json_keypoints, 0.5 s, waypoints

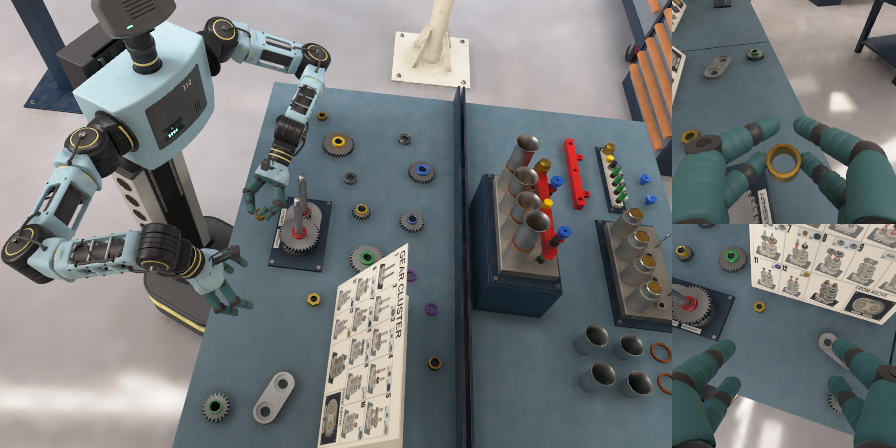R 527 -327 1163, 37 33 -87, 66 -75 -1, 79, tips 19 -48 131, 19 48 131, -19 48 131, -19 -48 131. L 396 -81 1031, 9 -86 -50, -99 -11 0, 10, tips 19 15 129, 19 -11 128, -19 -21 131, -19 21 131. Base. Camera 908 -653 2113, -25 49 -83, 87 49 3
{"right": {"points": [482.6, -366.9, 1267.1, 494.7, -289.7, 1163.5, 559.9, -364.6, 1162.8], "thumb": [18.6, -47.8, 131.2], "index": [18.6, 47.8, 131.3], "middle": [-18.6, 47.9, 131.3], "ring": [-18.6, -47.8, 131.3]}, "left": {"points": [385.0, 22.6, 1091.4, 381.0, -82.2, 1031.1, 411.0, -78.9, 1031.0], "thumb": [18.6, 15.1, 128.6], "index": [18.6, -11.2, 127.8], "middle": [-18.6, -21.0, 130.6], "ring": [-18.6, 20.5, 130.8]}, "base": [0.0, 0.0, 0.000]}

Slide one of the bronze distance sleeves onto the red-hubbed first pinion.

{"right": {"points": [482.4, -366.4, 1267.6, 494.3, -289.1, 1163.7, 560.0, -364.5, 1163.3], "thumb": [18.6, -48.8, 131.2], "index": [18.6, 48.1, 130.5], "middle": [-18.6, 48.2, 131.2], "ring": [-18.6, -48.7, 131.2]}, "left": {"points": [409.0, 121.0, 1174.9, 429.0, 18.2, 1114.5, 457.0, 27.9, 1114.4], "thumb": [18.6, 15.0, 128.6], "index": [18.6, -11.7, 128.3], "middle": [-18.6, -11.0, 127.6], "ring": [-18.6, 10.3, 127.5]}}
